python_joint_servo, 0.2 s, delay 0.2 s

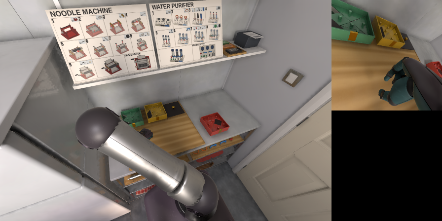R joints -50 53 -26 114 -72 16 145, 483 108 916, 1 0 -100, 77 -64 1, 11, tips 15 28 125, 15 66 126, 7 43 74, -10 40 66, -22 39 59. Torso joints 812. Base. Camera 17 129 1697, 63 -23 -74, -34 -94 0
arm.servo_j([-0.872, 0.923, -0.457, 1.997, -1.254, 0.280, 2.536])
arm.gripper.move(0.011)
arm.move_thumb(0.015, 0.028, 0.125)
arm.move_index(0.015, 0.066, 0.126)
arm.move_middle(0.007, 0.043, 0.074)
arm.move_ring(-0.010, 0.040, 0.066)
arm.move_little(-0.022, 0.039, 0.059)
torso.move(0.812)
base.move(0.000, 0.000, 0.000)

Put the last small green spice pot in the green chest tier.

arm.servo_j([-1.075, 0.964, -0.448, 2.160, -1.089, 0.318, 2.770])
arm.move_index(0.015, 0.065, 0.126)
arm.move_middle(0.007, 0.043, 0.075)
